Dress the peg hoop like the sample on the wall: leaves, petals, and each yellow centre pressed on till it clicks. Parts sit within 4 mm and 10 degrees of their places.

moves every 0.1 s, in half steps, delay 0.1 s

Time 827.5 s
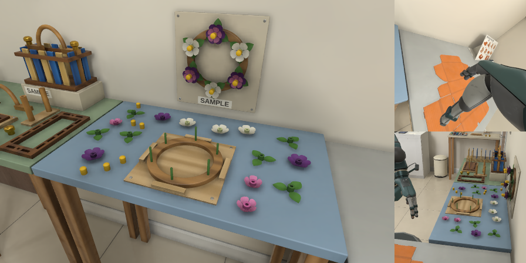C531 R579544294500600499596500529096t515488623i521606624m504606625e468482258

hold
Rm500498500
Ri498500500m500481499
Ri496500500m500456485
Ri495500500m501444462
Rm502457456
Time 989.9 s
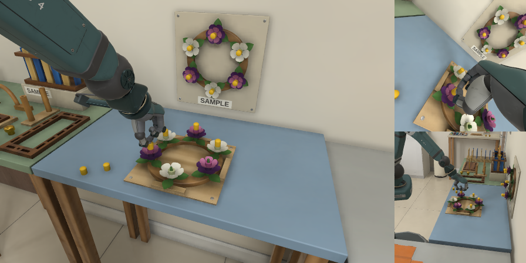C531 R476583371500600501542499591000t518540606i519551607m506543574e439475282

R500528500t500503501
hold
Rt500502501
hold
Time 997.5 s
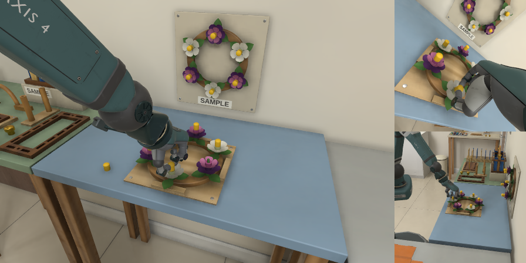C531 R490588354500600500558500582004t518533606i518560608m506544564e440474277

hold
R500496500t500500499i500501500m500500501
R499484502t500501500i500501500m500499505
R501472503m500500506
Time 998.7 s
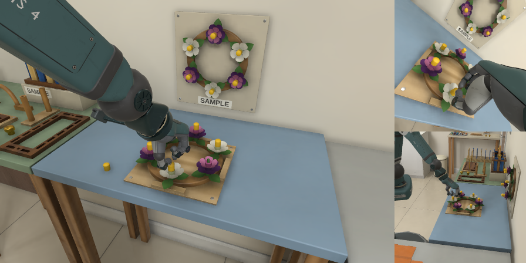C531 R490584355500600500557500582001t517536606i518559608m506544574e439473275

Rt500501500i500495500
Rt500497500i500497500
Rt500500499i500498498m500500499
Rt500503500i500497499m500500501
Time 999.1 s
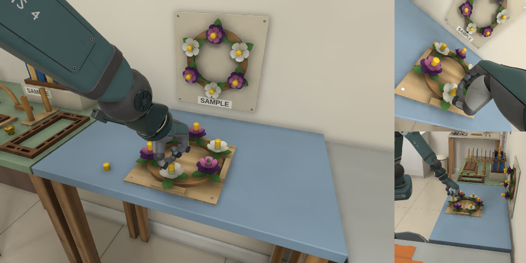C531 R490584355500600500557500582000t517536606i519553608m506544574e439473275

R500506500
R500512500t500504501i500498501m500500501
R500516500t500504500
R500518500t500504500
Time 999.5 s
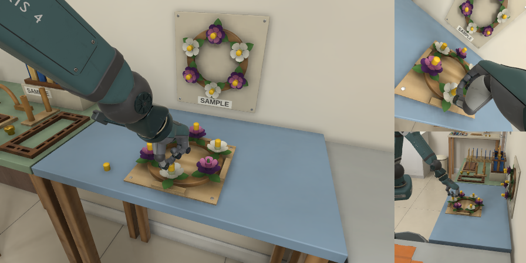C531 R490585355500600500558500582000t517539606i519551607m506544574e439474276

R498524499
R501528498
hold
Rt501502501
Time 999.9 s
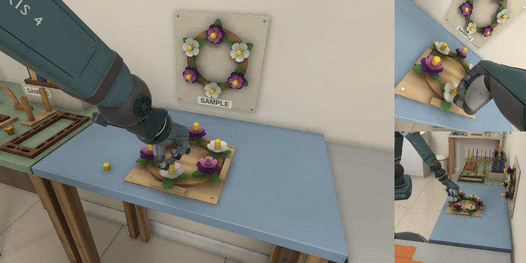C531 R490586355501600501558499582000t517540605i519552606m506544574e439474276

Rt501498501i500501501
Rt501500500i500499500m500500498
R500522500t501501500
R498506499t500499502i499502502
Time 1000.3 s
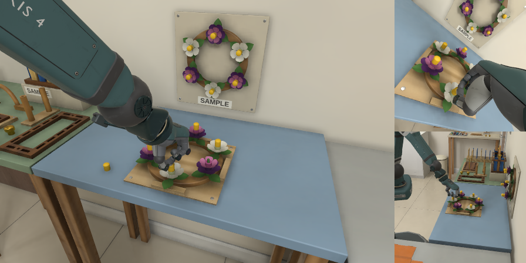C531 R490586355500600501558499582000t517539603i520551605m507544574e440474276

R494490500497498501500t500495503i498508503m499500500
R468478508498492499500t500491503i498512503m500500501
R440470518500484500500
R415474527500476500500i499506500m500500501
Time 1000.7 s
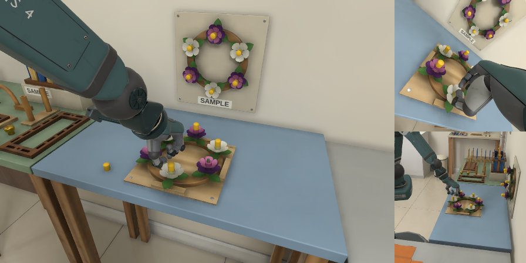C531 R485583356500600500554500584004t517533606i518560608m506544573e438473274

R399486534500472500500
R392504535500470500500
R392524535500472500500
R399544534501474503500
